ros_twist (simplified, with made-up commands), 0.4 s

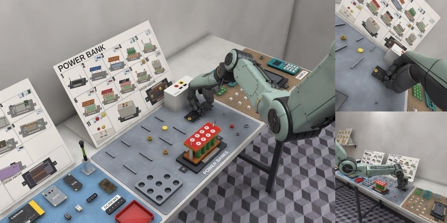R 679 -199 854, 0 0 -100, 99 17 0, 15, tips 20 39 149, 30 73 150, 8 74 150, -13 48 80. Base. Camera -53 497 1665, 62 -46 -64, -62 -79 -3

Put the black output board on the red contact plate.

twist: {linear: {x: -0.001, y: -0.001, z: 0.000}, angular: {x: 0.00, y: 0.00, z: 0.00}}
gripper: {position: 0.000}
thumb: {thumb_x: 0.000, thumb_y: 0.013, thumb_z: 0.000}
index: {index_x: 0.000, index_y: -0.020, index_z: 0.001}
middle: {middle_x: 0.000, middle_y: -0.017, middle_z: 0.000}
ring: {ring_x: 0.000, ring_y: 0.000, ring_z: 0.000}
cmd_vel: {linear: {x: 0.000, y: 0.000}, angular: {z: 0.000}}
